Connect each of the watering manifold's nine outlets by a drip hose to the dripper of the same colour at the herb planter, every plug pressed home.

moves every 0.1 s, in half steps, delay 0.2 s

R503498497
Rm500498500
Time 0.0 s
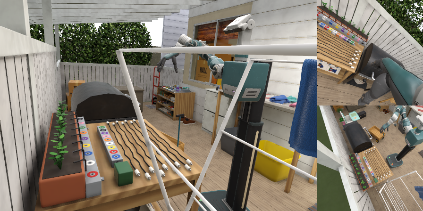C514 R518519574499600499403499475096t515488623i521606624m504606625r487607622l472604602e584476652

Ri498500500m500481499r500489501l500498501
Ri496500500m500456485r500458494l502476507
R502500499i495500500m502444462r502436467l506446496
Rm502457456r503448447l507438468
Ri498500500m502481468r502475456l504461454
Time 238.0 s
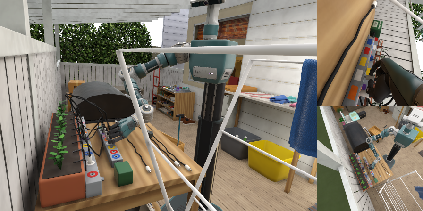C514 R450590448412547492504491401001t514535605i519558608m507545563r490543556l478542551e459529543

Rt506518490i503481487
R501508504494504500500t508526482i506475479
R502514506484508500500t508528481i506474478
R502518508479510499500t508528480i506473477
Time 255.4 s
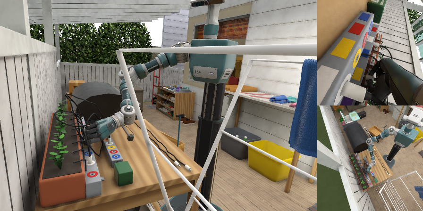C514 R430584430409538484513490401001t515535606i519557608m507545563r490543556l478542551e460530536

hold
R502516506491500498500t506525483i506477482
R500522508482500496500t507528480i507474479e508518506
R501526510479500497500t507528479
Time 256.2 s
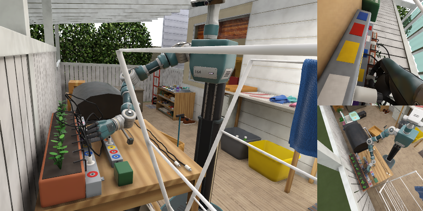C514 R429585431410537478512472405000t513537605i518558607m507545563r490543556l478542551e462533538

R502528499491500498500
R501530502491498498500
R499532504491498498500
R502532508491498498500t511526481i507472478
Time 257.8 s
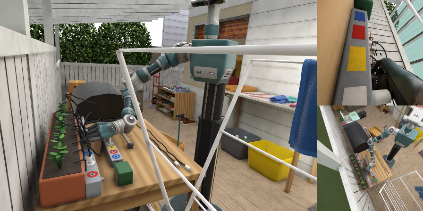C514 R429587431411535472510457411000t508541603i518560607m507545563r490543556l478542551e465538539

R501534504498498501500
R498534509
R501534510499500502500
R504534509499500502500
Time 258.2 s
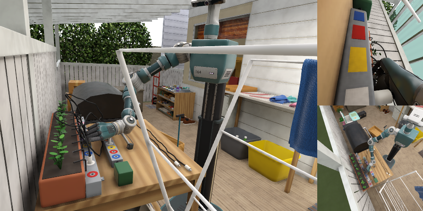C514 R429587431411535471511454412000t508541603i518560607m507545563r490544556l478542551e465538539

hold
hold
R505536511
R503536512499498502500
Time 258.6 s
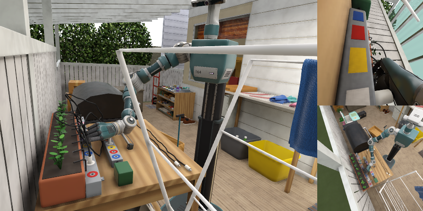C514 R429587431411535471510453412000t508541603i518560607m507545563r490544556l478542551e465538539

R507538511497498503500
R510538508
R507538504
R505540503
R501540504
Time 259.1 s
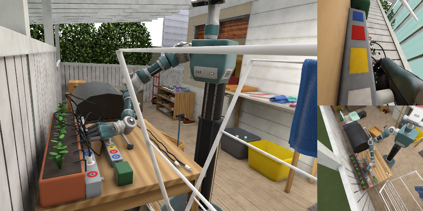C514 R429587431411535470510451413000t508541603i518560607m507545563r490544556l478542551e465539539

R498540507501500504500
R500540508
R504542509
hold
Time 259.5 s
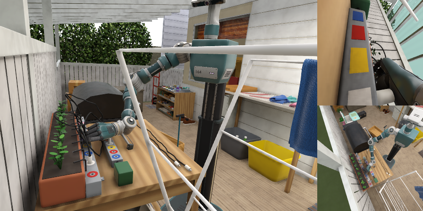C514 R429587431411535470510452413000t508541603i518560607m507545563r490544556l478542551e466539538

hold
hold
R503514503508500506500t513521486i506472481m500500501r500499500l500500501e497496497
R502494499517500508500t511510495i503484491m500499505r500499502l501498502
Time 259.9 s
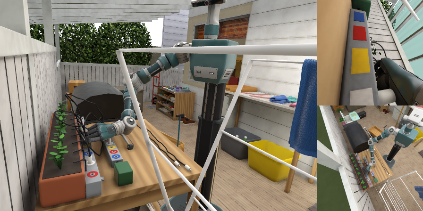C514 R429588431411536470510452413000t507541603i518560607m507545563r490544556l478542551e466539539

R501490498521500511500t507495501i500499498m500499509r500498505l501498505
R504492501523498508500t507489504i499506500m499501508r500498508l501498507
R511492503522498507500t507489504i498507500m499500506r500498507
R519490503520500505500t508491504i499506501m500499503r500501503
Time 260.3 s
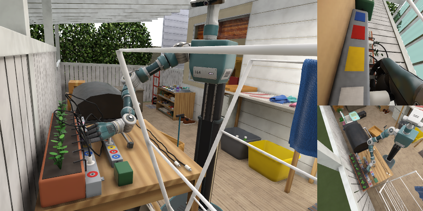C514 R429587431410537475511465407000t511537604i519559607m507544569r490542560l479540554e463535539

R538484504513500503500t503497500i499502501m500499502r500500502l500500502
R553474505506500500500t501501498
R564450508507494496500i500499500m500500501
R569430509512490491500e476456519
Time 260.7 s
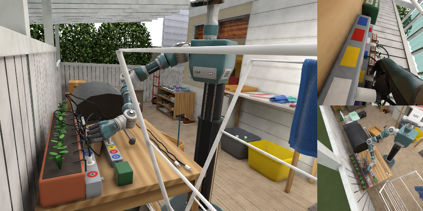C514 R434584432410537479512476404013t519527608i517566608m506543574r490541565l479539559e462533539

R563422512519484485500
R560428515524482481500
R559440522526480481500
R561454529524480481500i500499500
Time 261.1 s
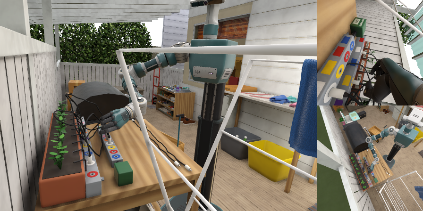C514 R448571434415547476519485403011t518529606i517565608m506543574r490541566l479539560e456522544

R559468536524480479500
R555476544525480479500e485444529
R544484550525480479500e487442537
R531490556526480481500
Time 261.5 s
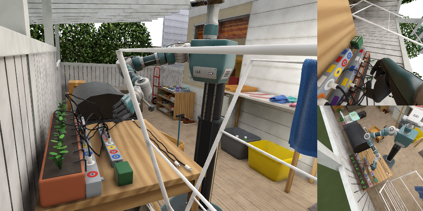C514 R460563441426563475532499405010t518529606i517565608m506543574r490541566l479539560e453511549

R518496561526480481500
R508498564525480479500
R502502564525480479500
R495502561525482479500
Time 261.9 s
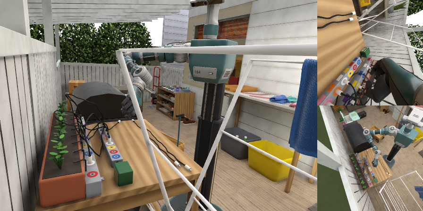C514 R466562453439576478547511412010t518529606i517565608m506543574r490541566l479539560e452501559

R491504560525482479500
R489506559525480479500
R489506559525480479500
R489506559526480481500
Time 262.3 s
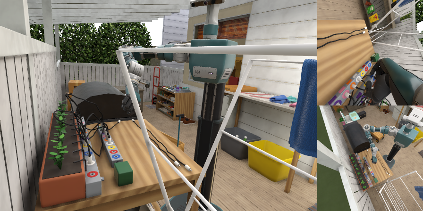C514 R465563467454588485561518423010t518529606i517565608m506543574r490541566l479539560e453494569

R490506558526480481500
R489506559525480479500
R489508559525480479500
R489510559525480479500
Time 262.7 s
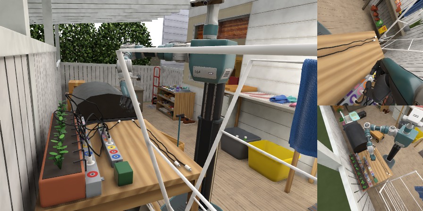C514 R463564480469595496574522436010t518529606i517565608m506543574r490541566l479539560e455493573

R487512559524480481500
R485514560524480481500
R483518562526480481500
R483522560526480481500e493500481
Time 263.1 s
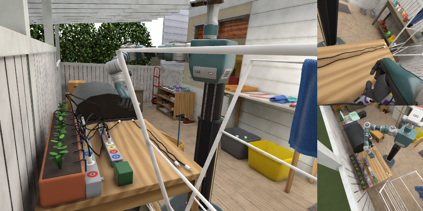C514 R460567493483598510585520452010t518529606i517565608m506543574r490541566l479539560e455494574

R481526561526480481500e491502475
R476528560526480481500e494512477
R475536562526480481500e492518471
R473544563526480481500
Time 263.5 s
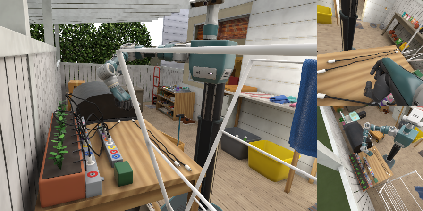C514 R456572506494596526594514468010t518529606i517565608m506543574r490541566l479539560e454495570

R469552562526478483500
R465558563525480483500
R465558563517486487500
R468554560511492493500
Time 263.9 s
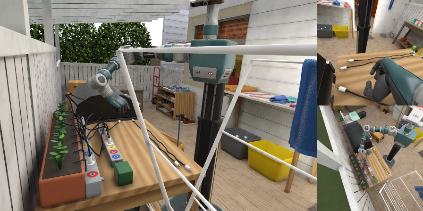C514 R449582520502590543599505485010t518529606i517565608m506543574r490541566l479539560e452500562

R476544550
R482532536
R491516519500498500500
hold
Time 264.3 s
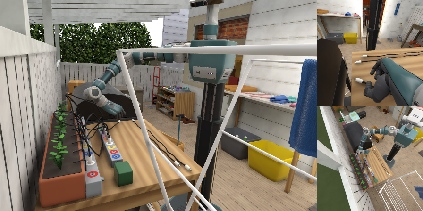C514 R442592532505587550599500490010t518529606i517565608m506543574r490541566l479539560e452505560

hold
hold
R506508509
R511520520
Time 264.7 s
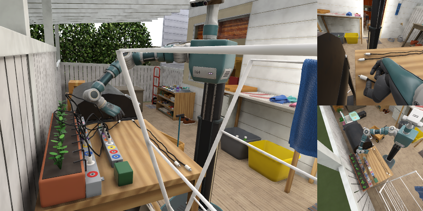C514 R441594533505587550600500491010t518529606i517565608m506543574r490541566l479539560e452506560

R513532526501500502500e502508501
R513538526e501512496
R510534516
R506526507
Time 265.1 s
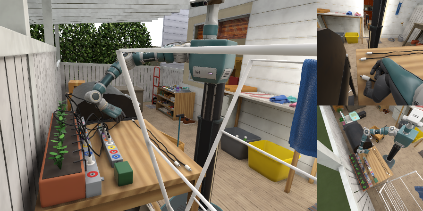C514 R443599537504587550600501491010t518529606i517565608m506543574r490541566l479539560e453507561

R504514501500500500500
hold
R502504501
Rt499501501
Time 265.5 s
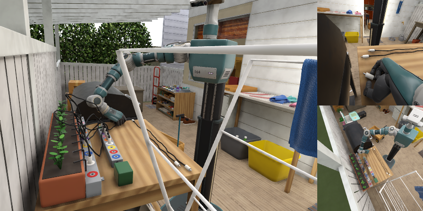C514 R444603539504586550600501491010t518529606i518564607m506543574r490541566l479539560e453509560

Rt499502501i500498501
Rt499505501i500496501
Rt499505500
Ri500495500
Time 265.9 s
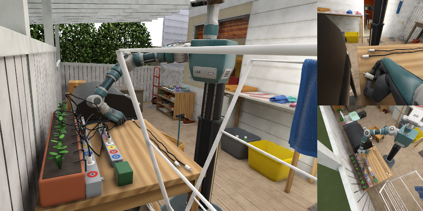C514 R444603539504587550600500491009t518530606i518564608m506543574r490541566l479539560e453509560

Ri501495500
Ri500499500
Rt499499499i500499499
Rt500504497i501494497m500500498r500500498l500500498
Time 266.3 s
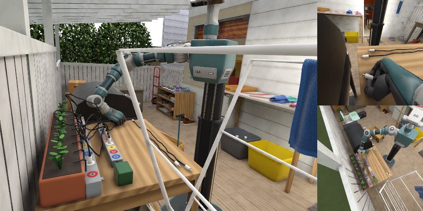C514 R444603539504587550600500491003t518534606i518560608m506543574r490541566l479539560e453509560

Rt500510495i502488495m500500497r500500497l501500497
Rt501512494i503487494m500500497
Rt501512495m500500497r500500497l501501497
Rt501512495i501488494m500500497r500500497
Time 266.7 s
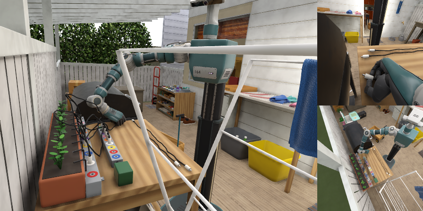C514 R444604539504587550600500491001t518534605i519558606m506543572r490541564l479539558e453509560

Rm500500497l500500498
Rt500513494i494490495m500500497r500500497l500500498
hold
Rt501513494i495489494m500500497r500501497l500501498
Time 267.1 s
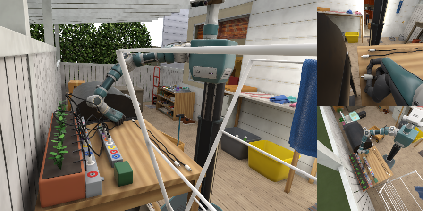C514 R443603539504587550600501491000t518535605i527556607m506543568r490541561l479540555e453509560

Ri501486493m500500497l500501498
hold
Rm500501498r499501498l500501498
hold
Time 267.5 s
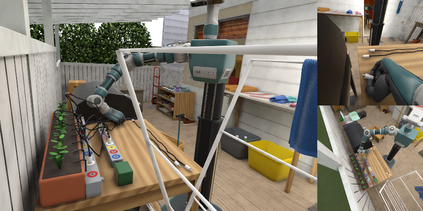C514 R443603539504587550600501491000t518535605i519558607m506543565r490541558l479541552e453509560

hold
R502474501
R504446499499502502500
R506420490490510511500t501511494i500488493m500501499r500501499
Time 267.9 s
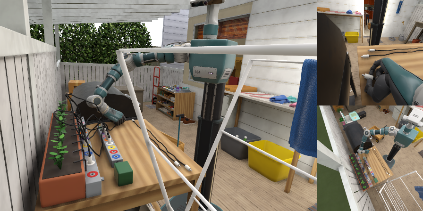C514 R444603539504586550600501491001t518535605i521558608m506544563r490542556l478541551e453508561

R511412479482516519500t501507497i499492496
R515422461479520524500t501506497i499494496
R519442445477520525500
R520460435477522523500
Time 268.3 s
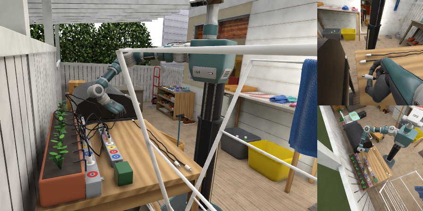C514 R444587535499591542598509482002t517535606i520558608m506545562r490543556l478542551e456498575

R520468435479522522500
R519474439479520522500t501506498
R520478441477520523500
R520480443477520523500t501507497i501492496
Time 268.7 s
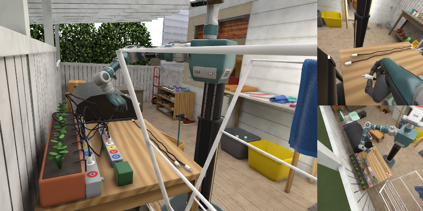C514 R448579522489595528591521465002t518535606i519558608m506545562r490543555l478542551e458495582

R520480443477520525500
R518480444477520525500t501507497i500493497
R518482444477520523500
R519484445477520523500
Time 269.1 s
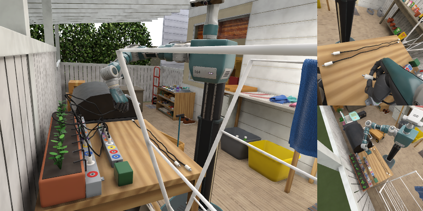C514 R451575509475596515581529448002t518534606i519558608m506545562r490543555l478542551e460494585

R519484445477520525500
R519482445477520525500e498496499
R519482445477520525500e494492493
R519484445477520523500e495502487
